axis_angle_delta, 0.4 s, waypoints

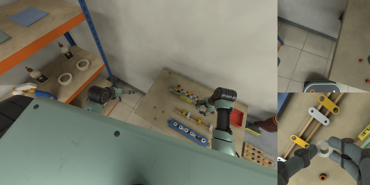R 449 -325 989, 1 0 -100, 91 42 1, 15, tips 0 -17 146, 12 14 147, -12 15 147. L 391 204 1096, 60 -17 -78, -2 -98 20, 126, tips 0 75 145, 12 -74 147, -12 -74 147. Base. Camera 108 17 1687, 44 13 -89, 29 -96 0

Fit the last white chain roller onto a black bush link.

right position: 0.1 0.0 -0.1; rotation: 0.14 0.75 -0.64 0.5; gripper: 0.0; thumb: 0.0 0.7 -0.2; index: 0.0 -0.5 -0.2; middle: 0.0 -0.6 -0.2
left position: 0.2 0.1 0.0; rotation: 0.49 0.79 -0.37 0.4
base: -1.4 -0.4 0.0
